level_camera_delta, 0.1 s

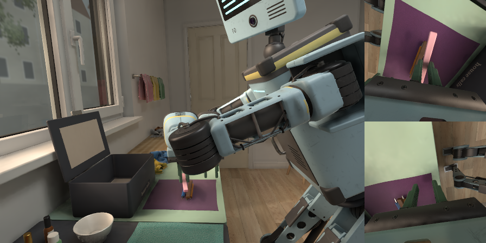R 104 357 888, 0 100 0, 99 0 -12, 35. L -10 323 776, 1 100 0, -100 1 -6, 15. Base. Camera 389, -1 14 99, 100 5 0

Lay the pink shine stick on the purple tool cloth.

R500500500 L501509511500514500485
